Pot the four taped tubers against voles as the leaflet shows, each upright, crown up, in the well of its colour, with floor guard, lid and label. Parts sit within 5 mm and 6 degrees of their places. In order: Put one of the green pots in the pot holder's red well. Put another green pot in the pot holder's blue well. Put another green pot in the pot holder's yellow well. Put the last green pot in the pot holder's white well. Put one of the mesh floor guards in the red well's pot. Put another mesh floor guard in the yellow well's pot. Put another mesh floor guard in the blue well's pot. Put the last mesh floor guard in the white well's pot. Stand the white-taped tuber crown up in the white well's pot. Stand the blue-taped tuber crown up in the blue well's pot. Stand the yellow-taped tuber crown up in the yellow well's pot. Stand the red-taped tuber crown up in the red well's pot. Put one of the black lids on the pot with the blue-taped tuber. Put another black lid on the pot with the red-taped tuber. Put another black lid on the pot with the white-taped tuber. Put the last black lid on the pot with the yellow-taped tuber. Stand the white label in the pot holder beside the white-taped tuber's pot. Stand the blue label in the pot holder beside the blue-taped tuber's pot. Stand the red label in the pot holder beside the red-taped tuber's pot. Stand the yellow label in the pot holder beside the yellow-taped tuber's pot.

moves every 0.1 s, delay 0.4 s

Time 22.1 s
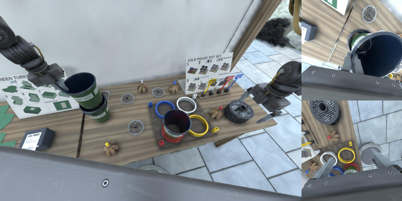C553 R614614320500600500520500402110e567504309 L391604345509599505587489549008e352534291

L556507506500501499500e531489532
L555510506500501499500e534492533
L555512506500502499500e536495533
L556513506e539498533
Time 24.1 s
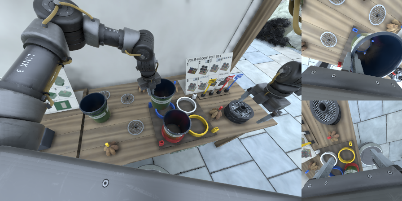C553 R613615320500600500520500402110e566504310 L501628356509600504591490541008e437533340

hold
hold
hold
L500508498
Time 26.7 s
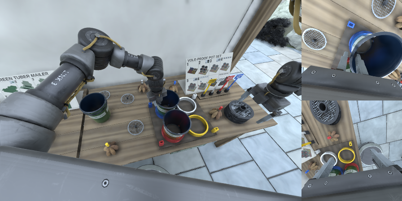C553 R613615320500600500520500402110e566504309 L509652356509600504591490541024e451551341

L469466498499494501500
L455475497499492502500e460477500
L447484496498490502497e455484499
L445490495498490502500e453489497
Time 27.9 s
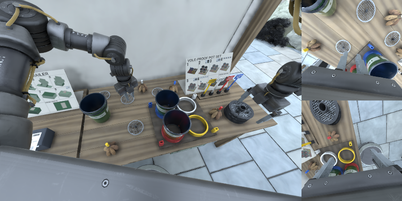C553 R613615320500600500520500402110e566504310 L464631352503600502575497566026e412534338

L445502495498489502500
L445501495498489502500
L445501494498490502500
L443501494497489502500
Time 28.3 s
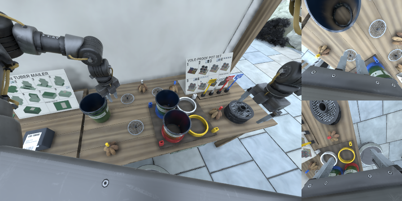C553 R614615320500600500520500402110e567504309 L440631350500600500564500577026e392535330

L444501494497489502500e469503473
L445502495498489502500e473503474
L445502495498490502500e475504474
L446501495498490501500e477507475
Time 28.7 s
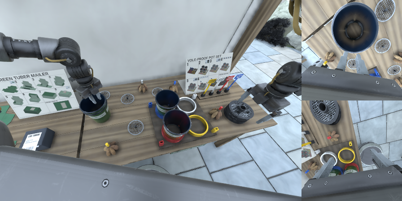C553 R614615320500600500520500402110e567504310 L416632348498600496551504586026e375536320

L452501495498491501500e482505479
L461501496498492501500
L477500498
L491500499500498501500
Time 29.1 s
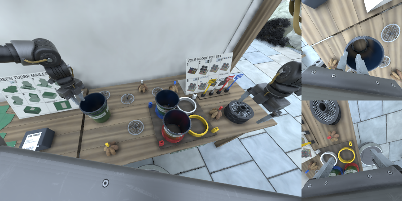C553 R614615320500600500520500402110e567504309 L392633346497600492537508592026e363538308

hold
hold
L501499500
hold
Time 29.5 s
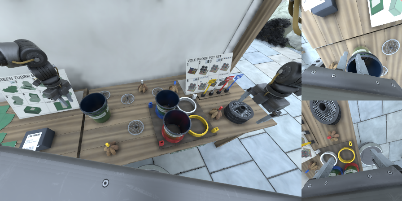C553 R614615320500600500520500402110e567505310 L379633344498599490528510595026e357540301

B500500497
B500500485
B500500467
R502501499 L503499501 B500500450
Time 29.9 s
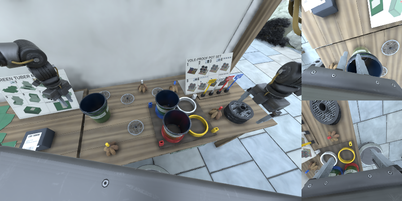C553 R614615320500600500520500402110e567504310 L378633344497599490528510595026e357540301

R504502499 B500500440
L503499501 B500500438
R501500499 B500500445
B500500456
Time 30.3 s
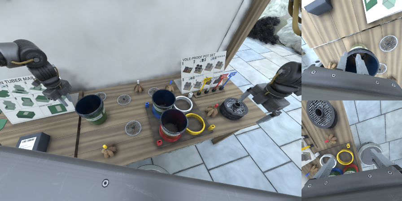C553 R614615320500600500520500402110e567505310 L379634344497599490528510595026e358540301

R498498499500500500500 B500500474
R498499500 L497501499
R498499501 L497501499
L498500499
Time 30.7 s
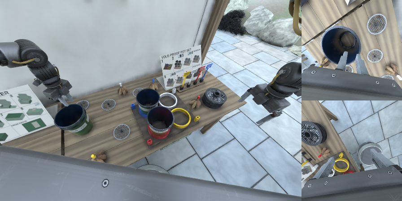C553 R613615319500600500520500402110e565505311 L379633345497599490528510595026e355540299

hold
hold
hold
L500494499
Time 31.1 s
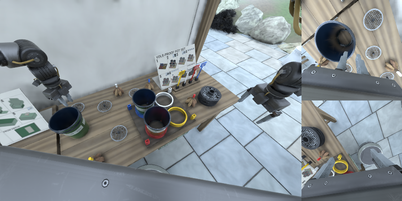C553 R614615320500600500520500402110e567505310 L378633344497599490528510595026e357540301

L500492499
L500503499
L500517499
L500521500
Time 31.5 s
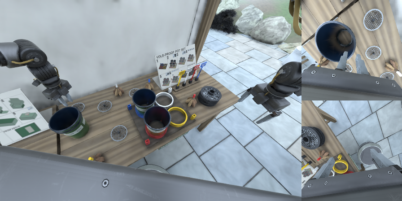C553 R614615320500600500520500402110e567504310 L378633344497599490528510595026e356540301

L500516501
L500509500
hold
hold
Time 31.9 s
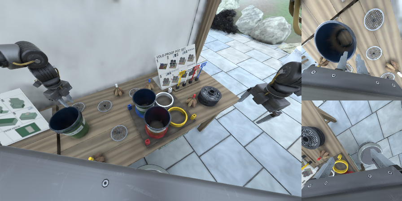C553 R614615320500600500520500402110e567504310 L378636344497599490528510595026e357541301

L500499500
L500501501
L500508501
L499515501
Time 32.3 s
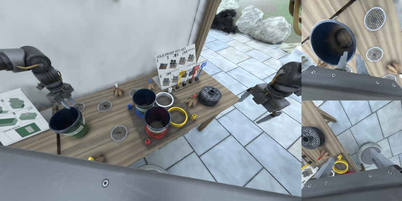C553 R614615320500600500520500402110e567504309 L378639344497599490528510595026e357543302

L499519500e500513502
L499519500501499500500
L500516500
L500511500
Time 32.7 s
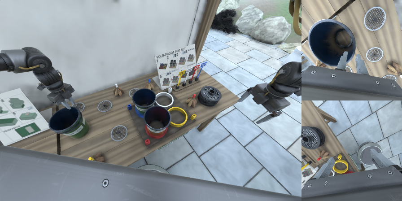C553 R614615320500600500520500402110e567504310 L378641344497599490528510595026e357543303

hold
hold
L500500500
L500500500500500500474
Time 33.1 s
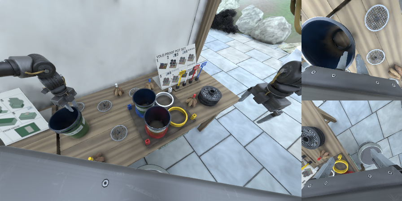C553 R614614320500600500520500402110e567504309 L378648344497600491527510596026e358547304

hold
hold
hold
hold
hold
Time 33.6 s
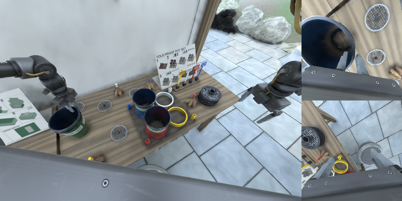C553 R614614320500600500520500402110e567504309 L378649344497600491527510596026e358548304

L499500500500499500500
L498499501500496500500
L496498501500493500500
L495496501500491500500
L494493501500491500500
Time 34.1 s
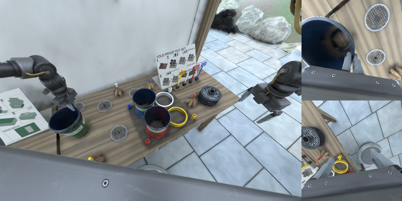C553 R614614320500600500520500402110e567504309 L378649345497600491527510596008e358548304

L494488502500491500500
L495484502500492500500
L497480501500495500500
L499483500
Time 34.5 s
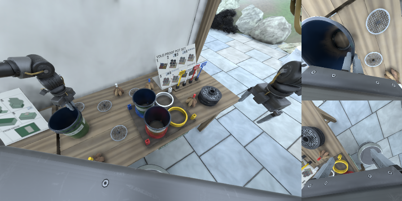C553 R614614320500600500520500402110e567504309 L376648345498600491517510598008e357548303

L500491500500499500500
hold
hold
hold
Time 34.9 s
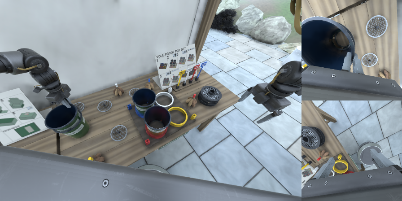C553 R614614320500600500520500402110e567504309 L374641346499600491507509599008e356546301

hold
L501487500
L501473500
L500458500e498483494
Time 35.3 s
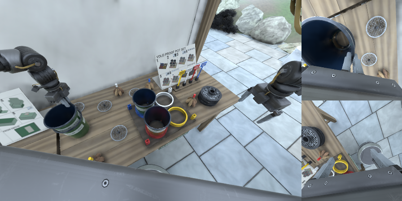C553 R614614320500600500520500402110e567504309 L374640346499600491507509599008e355546300

L500449499499500500500e500473494
L501445500e505464497
L505447500e508460497
L518456501499496500500e512463502
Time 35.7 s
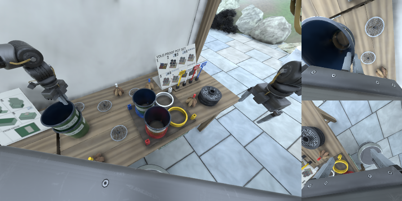C553 R614614320500600500520500402110e567504309 L374633346499600491507509599008e355544299

L532467502499493500500e515471508
L545478503499491500500e518479514
L552485504500489500500e520485518
L555490505500488500500e522487520
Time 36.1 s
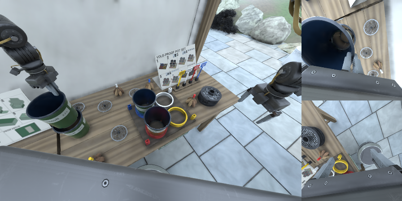C553 R614615320500600500520500402110e567505310 L376611346500600491506509599008e356531297

L557493505500488499500e525489523
L557496504499488499500e527491524
L558497504499488499500
L557497505500489499500
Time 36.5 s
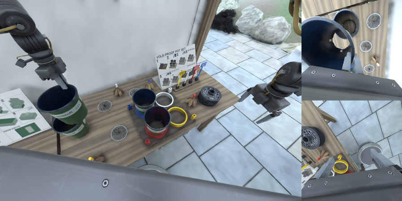C553 R614615320500600500520500402110e567505310 L395602347500600491491509599008e363521302

L558497505500489499500
L558497505500488499500e536494523
L558497505500488500500e540494523
L557497505500488499500e539496521
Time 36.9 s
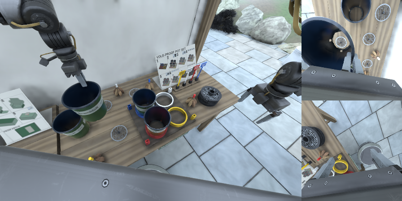C553 R614615320500600500520500402110e567504310 L419600349502599490474510596008e375517312

L557497504500488499500e540498519
L557497504500488499500e542499518
L556497505500488499500e544499516
L556497505500488499500
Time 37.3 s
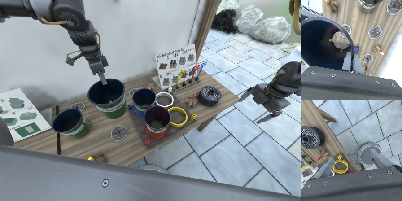C553 R614615320500600500520500402110e567504310 L443599351503600491458510590008e390514322

L556497504500488500500
L556497504500488500500
L557498505500488499500
L557500505500489499500e551503503
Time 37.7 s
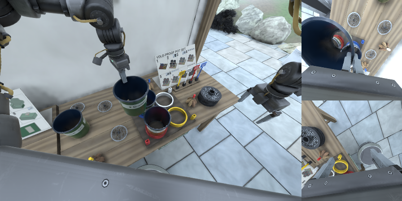C553 R614615320500600500520500402110e567505310 L468598353506599492442510581008e408514329

L556501505500489500500
L555503504501488500500
L555507504501488499500
L554513505501489499500
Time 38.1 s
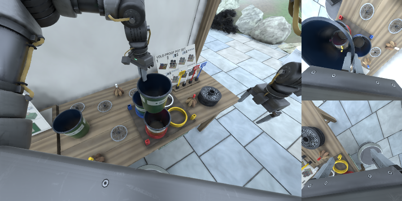C553 R614615320500600500520500402110e567505310 L492597355507599492429511569008e429515334

L550520505500490500500
L537531503500492500500
L521542502501495499500e521529502
L508551502e507531506
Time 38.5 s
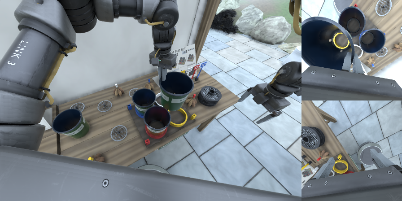C553 R614615320500600500520500402110e567504310 L515599357508599494418510556008e452518333

L500554502
L498556501
L499552500
L500541499
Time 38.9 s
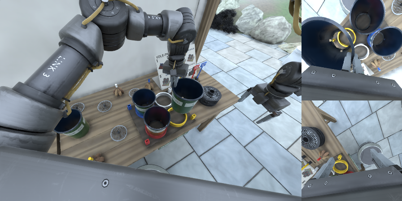C553 R613615320500600500520500402110e566505310 L529614358509599495412510547008e469529332

L499527500
L499513500
L499504500500500500500
hold
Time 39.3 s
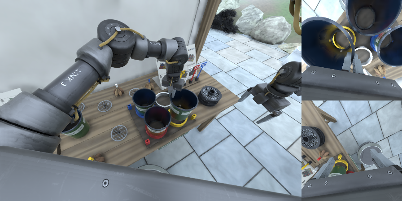C553 R614615320500600500520500402110e567504309 L530636358509599495413511547008e471544334

hold
L499507500
L498516501
L498521501
